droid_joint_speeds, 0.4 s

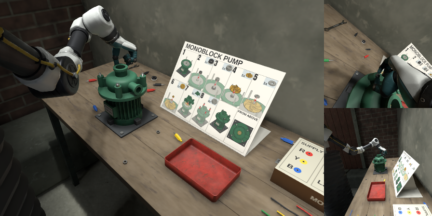R joints 38 8 64 -20 -82 48, 584 -378 191, -9 2 -100, 59 -80 -7, 5, tips 17 32 106, 18 60 108, 6 43 73, -10 40 65, -21 39 59. Torso joints 443. Base. Camera -301 -446 592, 82 -7 -57, -10 -100 -1

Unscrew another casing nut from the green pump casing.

[0.16, -0.07, -0.32, -0.25, -0.15, 0.55, 1.00, 0.002, 0.008, -0.007, 0.003, -0.012, -0.008, 0.000, 0.000, -0.008, 0.000, 0.000, -0.008, -0.001, 0.000, -0.008, 0.000, 0.000, 0.000, 0.000]
